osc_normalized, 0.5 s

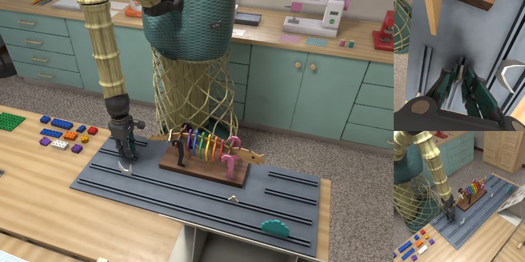R 474 -533 52, 0 0 -100, 71 -71 0, 22. Base. Camera 1408 -691 935, -68 33 -66, 45 89 -1

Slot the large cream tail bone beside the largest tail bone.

[0.001, -0.003, -0.057, 0.001, 0.001, -0.007, 0.61, 0.000, 0.000, 0.000]
